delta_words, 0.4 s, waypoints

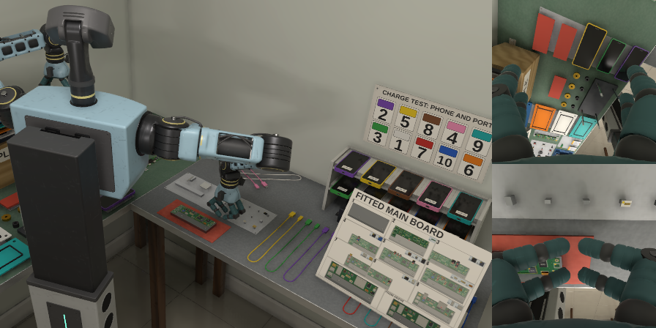R 7 1099 1382, -5 100 -7, 83 0 -55, 7, tips 19 -11 109, 19 12 109, -19 12 109, -19 -12 109. L -595 804 1637, 0 100 0, 97 0 -25, 112, tips 19 66 131, 19 -66 131, -19 -66 131, -19 66 131. Base. Camera 1982, 4 53 84, 100 -7 0

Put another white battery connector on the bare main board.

R right 61 down 6 near 6 ccw 1 close 1t500501500i500500500m500499500r500500500 L right 0 B500500500
